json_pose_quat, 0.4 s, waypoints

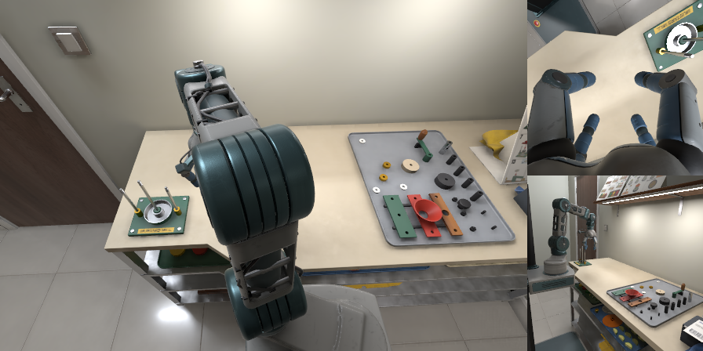R 428 258 214, 1 1 -100, 96 27 1, 88, tips 0 -53 158, 54 0 158, 0 54 157, -53 0 158. Base. Head -3 52. Camera 15 160 730, 62 -3 -78, -5 -100 0
{"arm": {"position": [0.428, 0.258, 0.214], "rotation": [0.001, -0.605, -0.797, -0.006], "gripper": 0.088, "thumb": [0.000, -0.053, 0.158], "index": [0.054, 0.000, 0.158], "middle": [0.000, 0.054, 0.157], "ring": [-0.053, 0.000, 0.158]}, "base": [0.000, 0.000, 0.000], "head": [-0.050, 0.899]}

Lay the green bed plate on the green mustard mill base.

{"arm": {"position": [0.420, 0.105, 0.189], "rotation": [0.001, -0.723, -0.691, 0.001], "thumb": [0.000, -0.054, 0.158], "middle": [0.000, 0.053, 0.158]}, "head": [-0.049, 0.900]}
